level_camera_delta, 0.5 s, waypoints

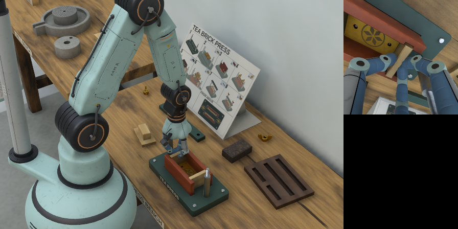R 8 1169 1220, 2 100 -3, -55 3 84, 6, tips 0 -15 146, 5 7 143, -6 7 143. Base. Camera 2060, -1 63 77, 100 1 0

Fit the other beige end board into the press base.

R500507500500500500494t500512494i489491492m511492492 B500500500
